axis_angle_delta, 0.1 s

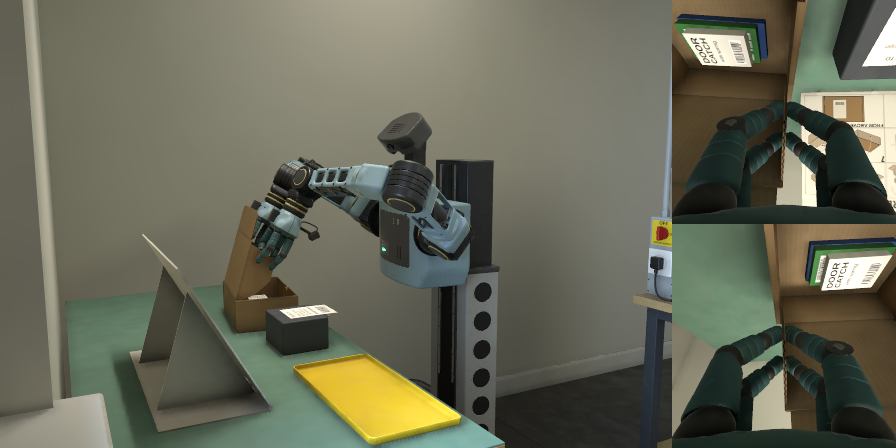R 508 -106 173, 52 1 -85, 3 100 3, 0, tips 18 -6 130, 19 6 130, -19 6 131, -19 -6 131. L 509 107 173, 52 -2 -85, -2 100 -3, 0, tips 19 7 130, 19 -5 131, -19 -6 130, -19 6 130. Base. Camera 815 1548 456, -32 -94 -13, -95 32 -1

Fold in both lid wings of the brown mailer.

right position: -1.3 0.3 -1.3; rotation: 0.25 -0.97 0.07 7.6; thumb: 0.0 2.8 -2.0; index: 0.0 -4.0 -3.6; middle: 0.0 -4.2 -3.9; ring: 0.0 4.1 -3.7
left position: -1.2 -0.3 -1.2; rotation: -0.26 -0.96 -0.06 7.9; thumb: 0.0 -3.0 -2.2; index: 0.0 4.1 -4.0; middle: 0.0 4.1 -3.7; ring: 0.0 -3.9 -3.5
base: 0.0 0.0 0.0
